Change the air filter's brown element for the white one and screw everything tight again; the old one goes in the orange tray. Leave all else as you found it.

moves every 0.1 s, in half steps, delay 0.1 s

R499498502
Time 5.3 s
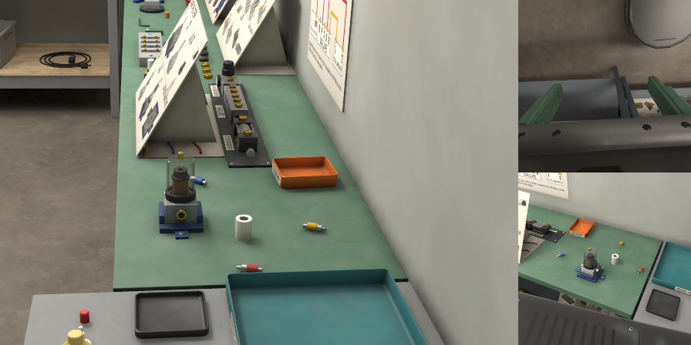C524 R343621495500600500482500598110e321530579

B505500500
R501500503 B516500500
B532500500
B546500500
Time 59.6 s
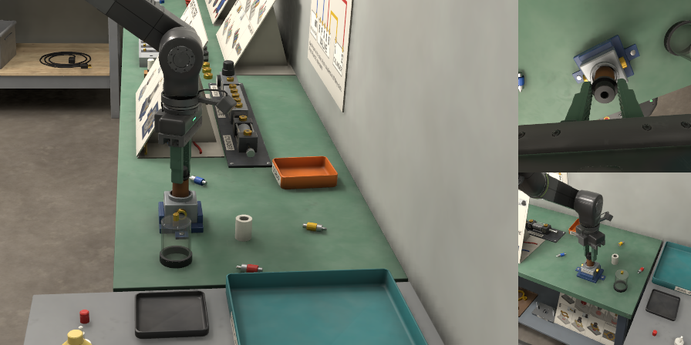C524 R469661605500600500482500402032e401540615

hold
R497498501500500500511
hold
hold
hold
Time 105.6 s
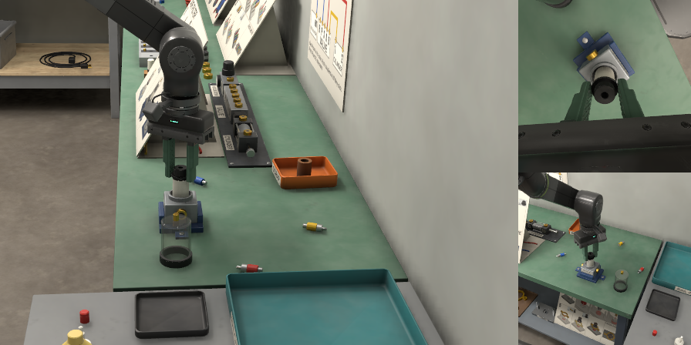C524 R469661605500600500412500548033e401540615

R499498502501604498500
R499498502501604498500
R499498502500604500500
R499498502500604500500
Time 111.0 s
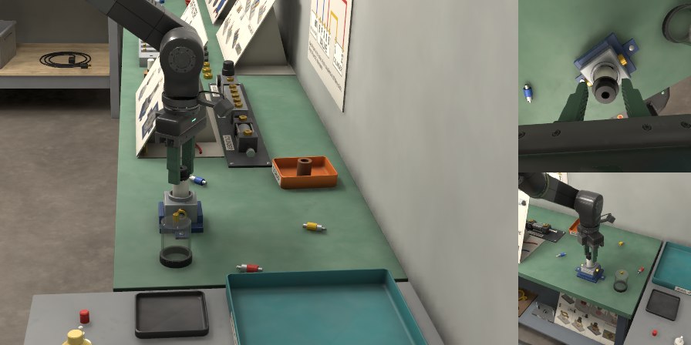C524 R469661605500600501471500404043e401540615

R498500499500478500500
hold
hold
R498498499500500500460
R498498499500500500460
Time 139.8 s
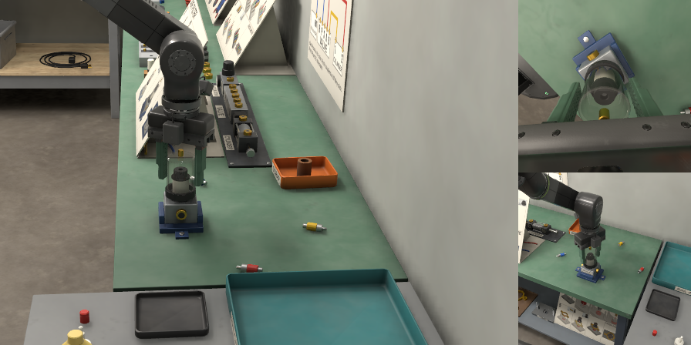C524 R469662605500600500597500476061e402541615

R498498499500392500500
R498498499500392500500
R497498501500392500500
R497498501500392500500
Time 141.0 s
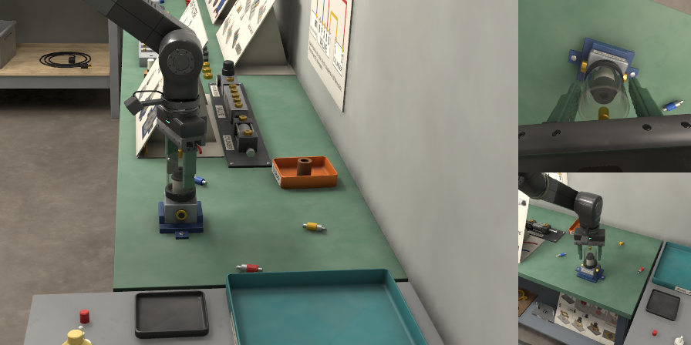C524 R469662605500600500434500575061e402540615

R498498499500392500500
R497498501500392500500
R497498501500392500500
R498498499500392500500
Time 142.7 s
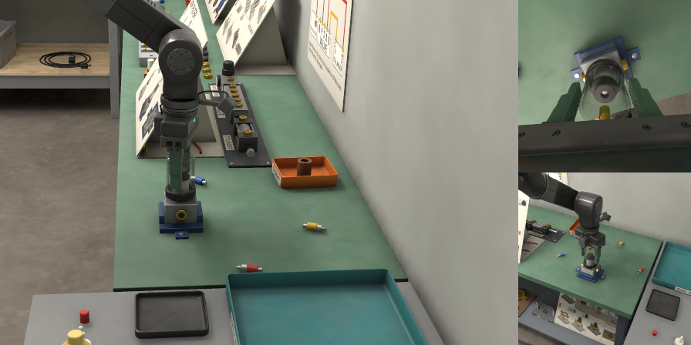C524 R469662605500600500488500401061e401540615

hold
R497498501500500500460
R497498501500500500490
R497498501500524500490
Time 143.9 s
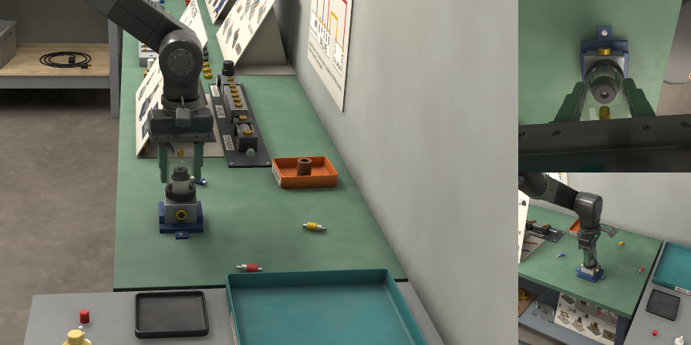C524 R469662605500600500401500488050e401540615

R496498499500610500500
R496498499500610500500
R496498499500608500500
R496498500500608500500
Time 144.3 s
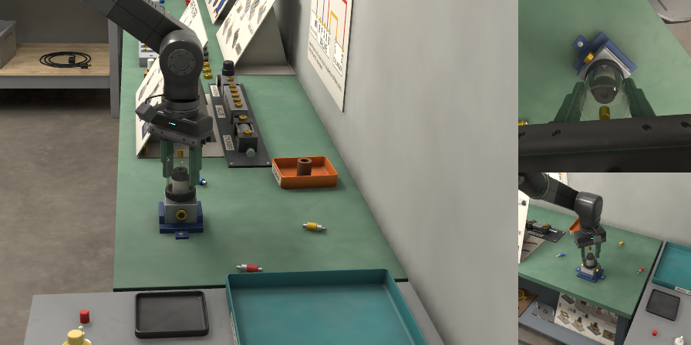C524 R469662605500600500429500571050e401540615

R496498500500608500500
R494498500500608500500
R494498500500610500500
R494498500500610500500
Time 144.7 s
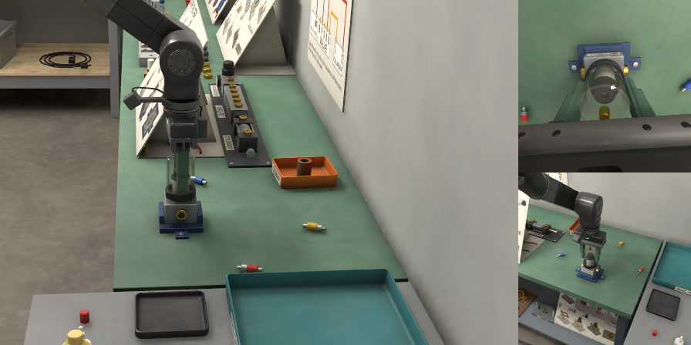C524 R469662605500600500492500600050e402540615

R494498500500608500500
R496498500500608500500
R495498502500608500500
R495498502500608500500
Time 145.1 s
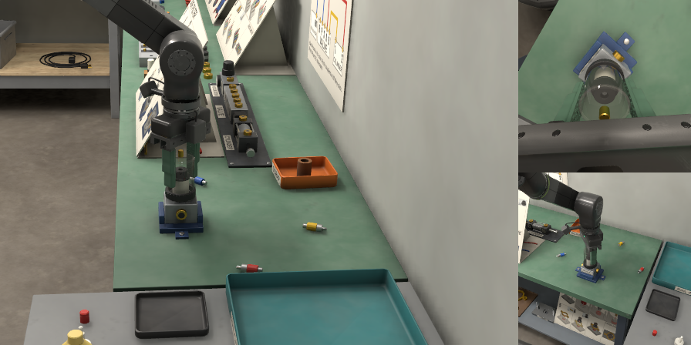C524 R469662605500600500567500574050e402540615

R495498502500608500500
R495498502500610500500
R495498502500610500500
R497498503500608500500
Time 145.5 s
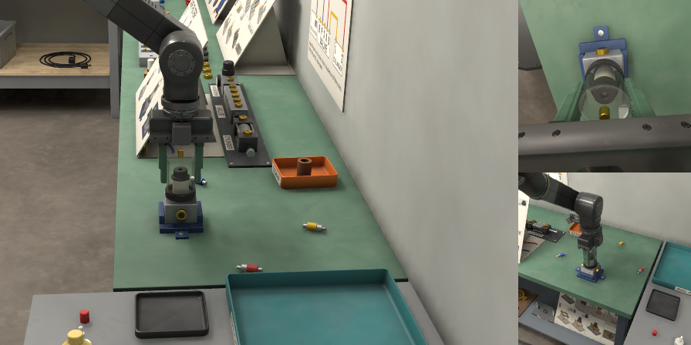C524 R469662605500600500600500503050e402540615

R497498503500608500500
R497498503500608500500
R497498503500608500500
R497498501500584500500
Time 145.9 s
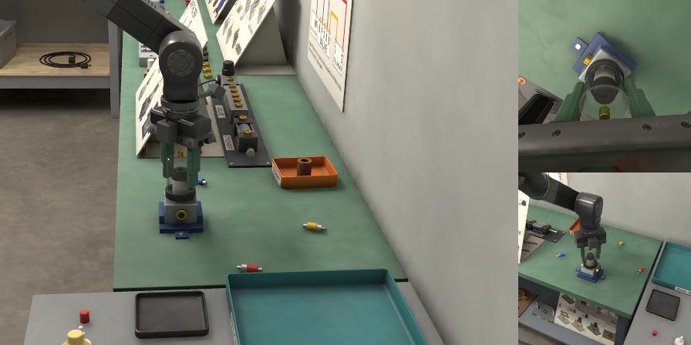C524 R469663605500600500571500430050e402540615

R497498501500542500500
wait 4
R497498501500500500511
hold
hold
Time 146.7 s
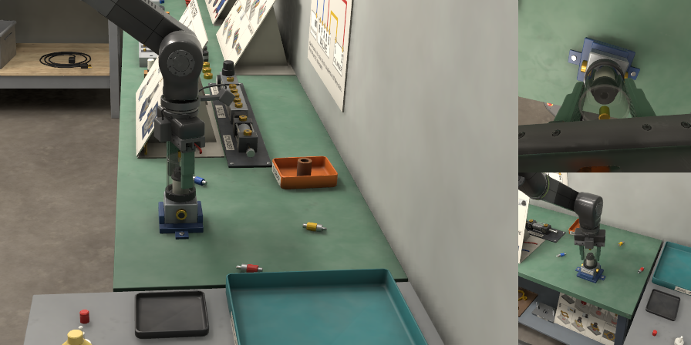C524 R469663605500600500548500412050e402540615

hold
hold
hold
R500498500500476500500
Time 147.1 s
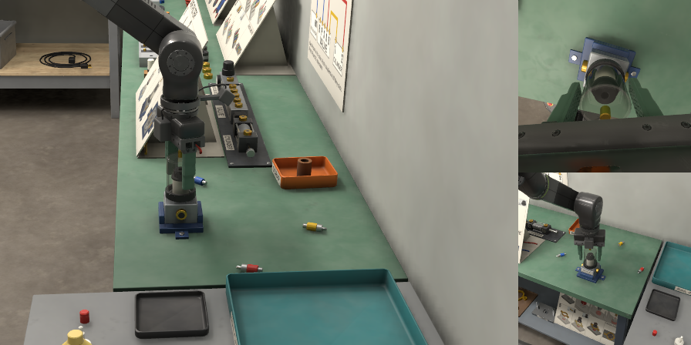C524 R468662605500600500548500413061e402540615

R498498499500434500500
R497498501500402500500
R497498501501392498500
R498498499501392498500
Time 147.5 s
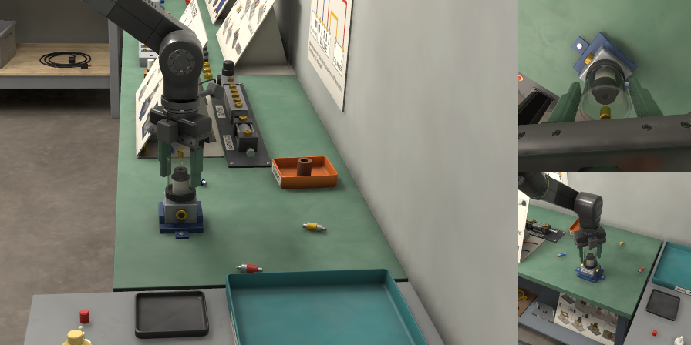C524 R469662605500600500586500449061e402540615

R498498499500392500500
R498498499500392500500
R497500501500392500500
R497500501500392500500
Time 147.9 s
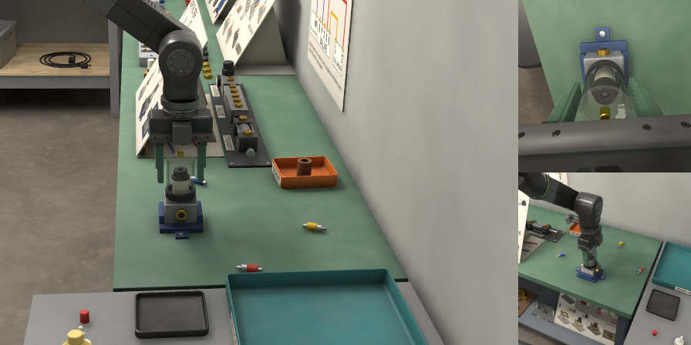C524 R469662605500600500593500536061e401540615

R497498501500392500500
R498498499500392500500
R498498499500392500500
R498498499500392500500
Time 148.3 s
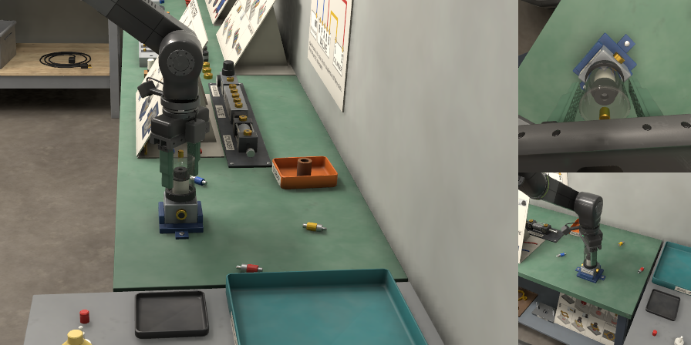C524 R469662605500600500539500592061e402540615

R498498499500390500500
R498498499500390500500
R497500501500392500500
R497500501501392498500
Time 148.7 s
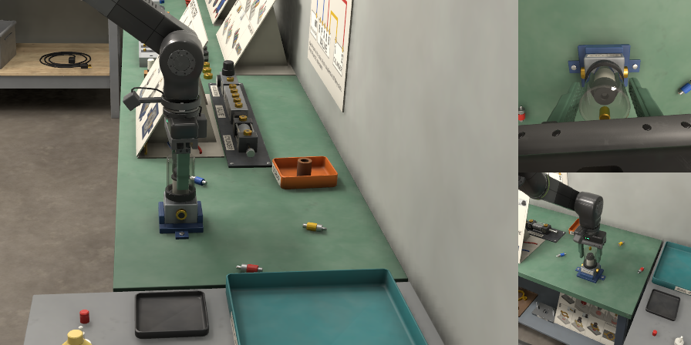C524 R469662605499600500469500595061e402541615

R498498499501392498500
R498498499498392499500
R498498499498392499500
R497498501500392500500
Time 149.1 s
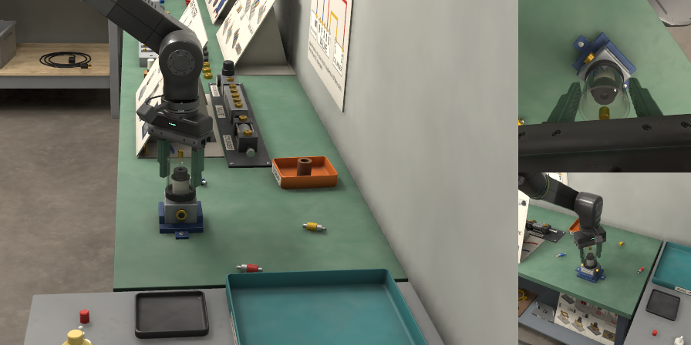C524 R469662605500600500410500543061e402540615

R496498499500392500500
R498498499500392500500
R497498501500392500500
R497500501500392500500
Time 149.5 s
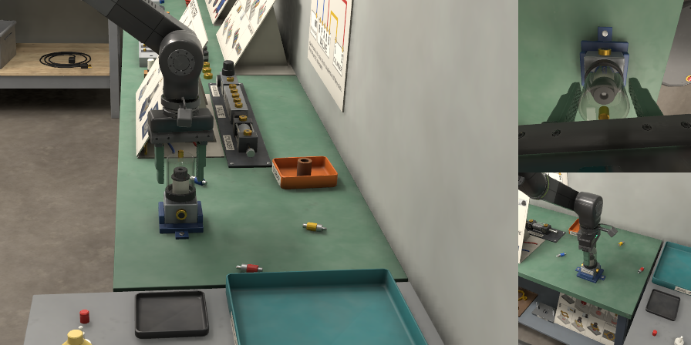C524 R469662605500600500406500465061e402540615

R498500499500392500500
R498498499500392500500
R498498499500392500500
R497498501501414498500
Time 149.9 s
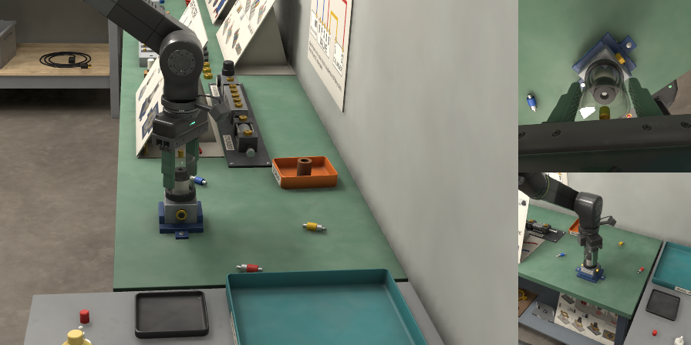C524 R469662605500600500460499408061e402541615

R497498501501458498500
R498498499500490500500
hold
hold
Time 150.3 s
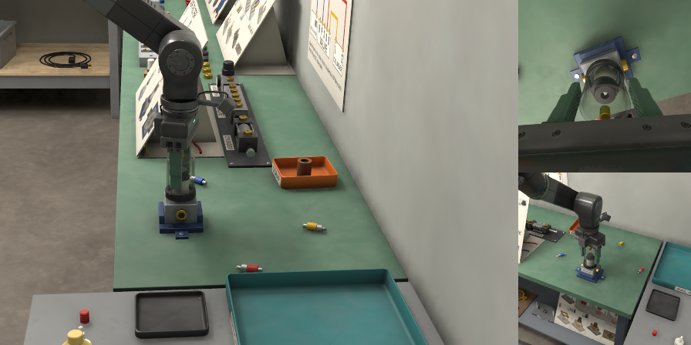C524 R469662605500600500488500401061e402540615

R497498501500500500460
R497498501500500500460
R497498501500500500460
hold
R497498501501500498460
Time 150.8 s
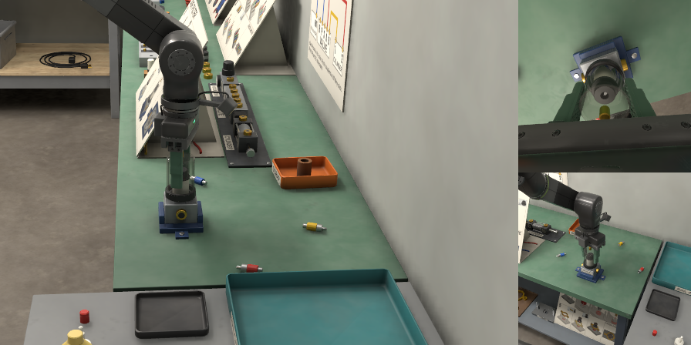C524 R469662605500600500488500401050e402540615

R497498501500500500490
R497498501500524500490
R497498501501568498490
R497498501500598500500
R498498499500608500500
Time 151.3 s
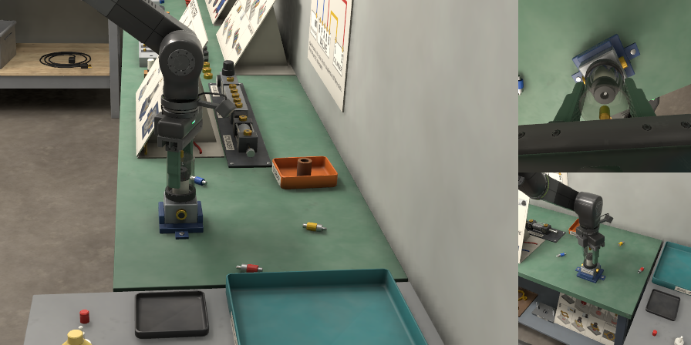C524 R469662605500600500466500406050e402540615

R498498499500608500500
R498498499500608500500
R498498499500608500500
R498498499500608500500
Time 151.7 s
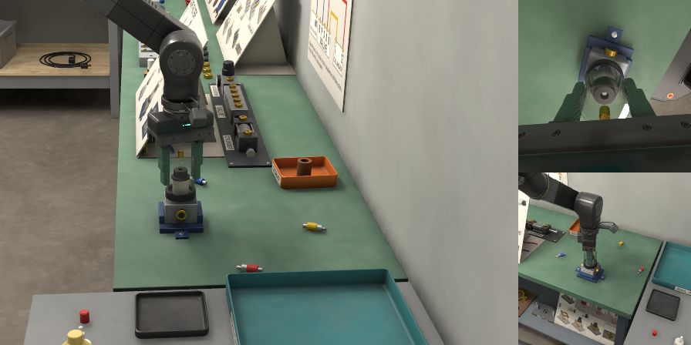C524 R469662605500600500409500459050e402541615

R496498499500610500500
R496498499500610500500
R496498500500608500500
R496498500500608500500
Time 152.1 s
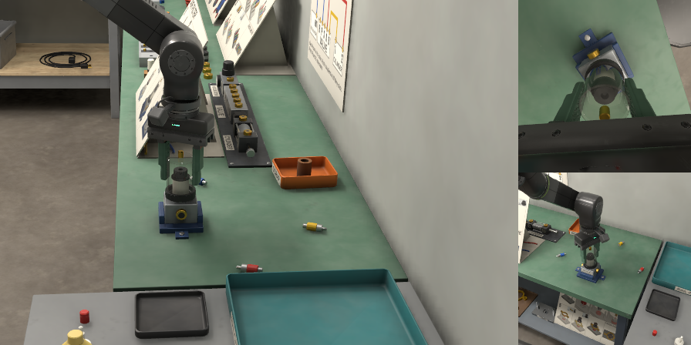C524 R469663605500600500407500538050e402540615

R496498500500608500500
R496498500500608500500
R496498500500608500500
R496498500500608500500
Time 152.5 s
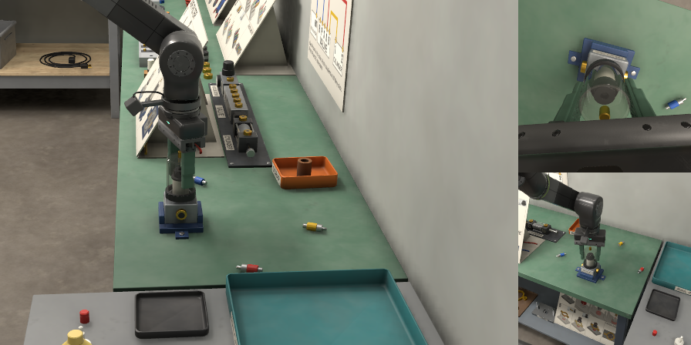C524 R469663605500600500463500593050e402540615

R496498500500610500500
R496498500500610500500
R496498500500608500500
R496498500500608500500
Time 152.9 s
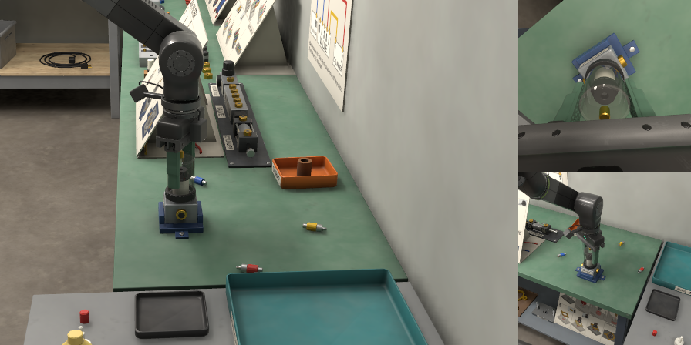C524 R469663605500600500542500591050e402540615

R495498502500608500500
R495498502500608500500
R495498502500608500500
R495498502500608500500
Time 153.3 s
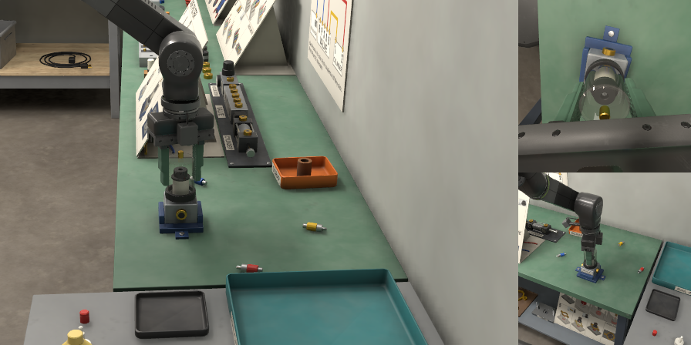C524 R469663605500600500595500533050e402540615

R495498502500610500500
R497498503500610500500
R497498503500608500500
R497498503500608500500
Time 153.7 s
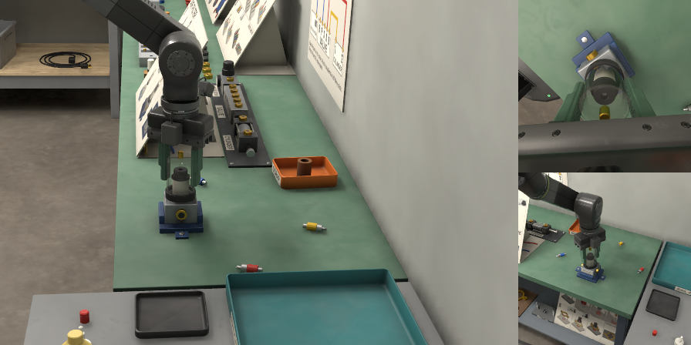C524 R469663605500600500589500454050e402541615

R497498501500584500500
R497498501500542500500
hold
hold
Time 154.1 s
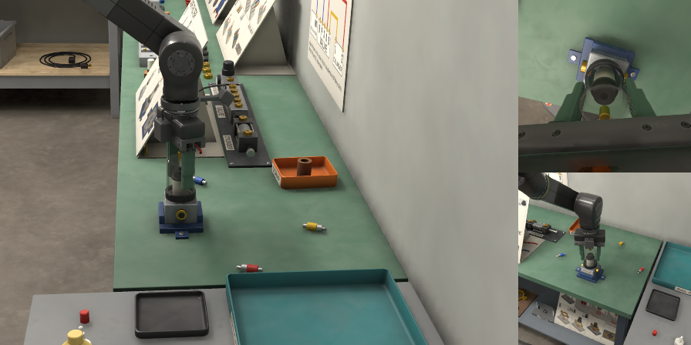C524 R469663605500600500549500413050e402541615

R497498501500500500511
hold
hold
hold
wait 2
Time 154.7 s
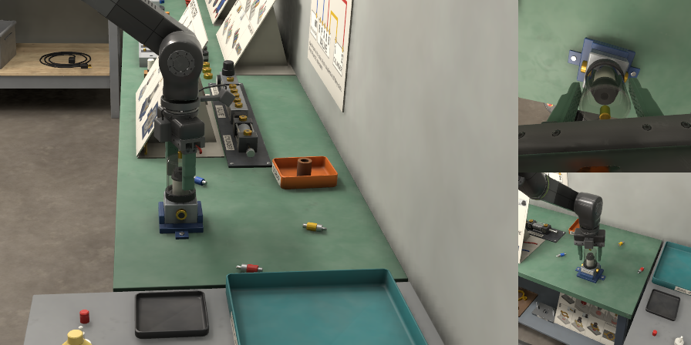C524 R468663605500600500548500412061e402541615

R497498501500492500500
R497498501500454500500
R498498499500414500500
R498500499500396500500
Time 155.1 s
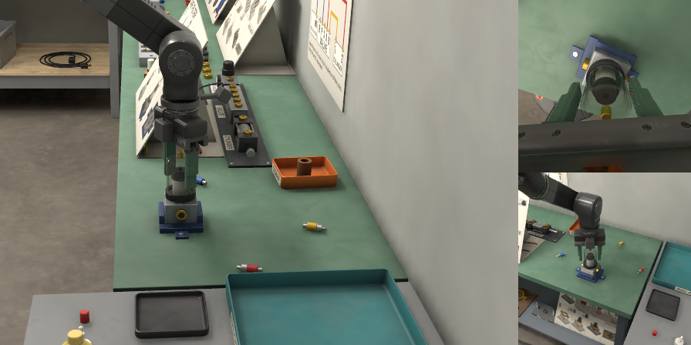C524 R468663605500600500574500433061e402541615

R498500499500392500500
R498498499500392500500
R498498499502392501500
R497498501502392501500
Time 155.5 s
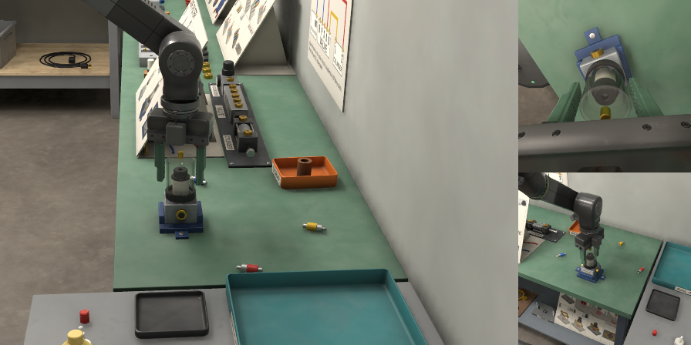C524 R469663605500600500600500496061e402541615

R497498501500392500500
R497498501500392500500
R498498499500392500500
R498500499500390500500
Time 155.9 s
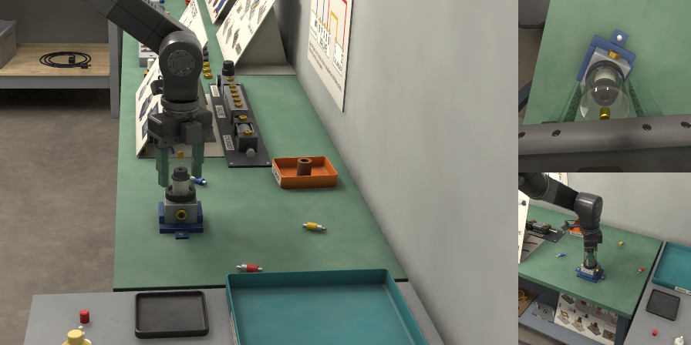C524 R469663605500600500565500576061e402541615

R498498499500390500500
R497498501500392500500
R497498501500392500500
R498500499500392500500
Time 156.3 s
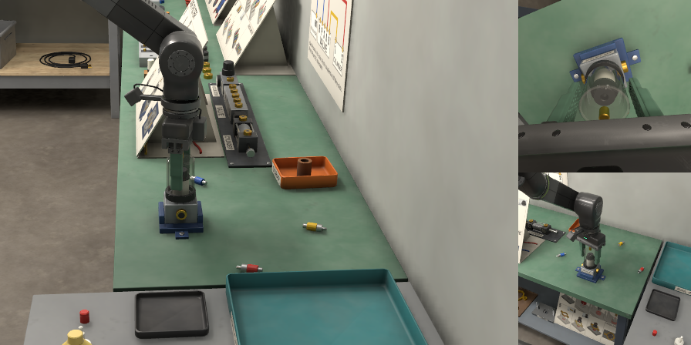C524 R469663605500600500499500600061e402541615

R498498499500392500500
R498498499500392500500
R497498501500392500500
R497500501500392500500
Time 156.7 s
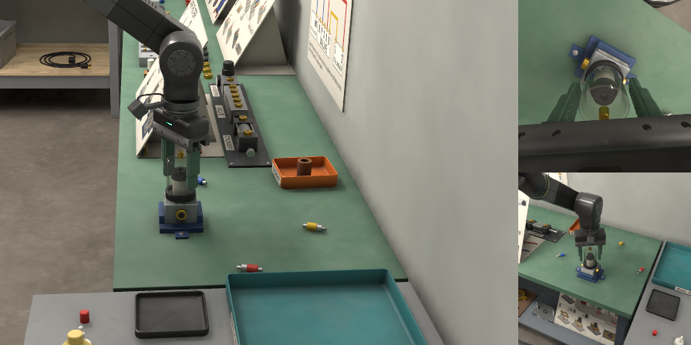C524 R469663605500600500427500568061e402541615

R498498499500392500500
R498498499500392500500
R498498499501392498500
R497498501501392498500
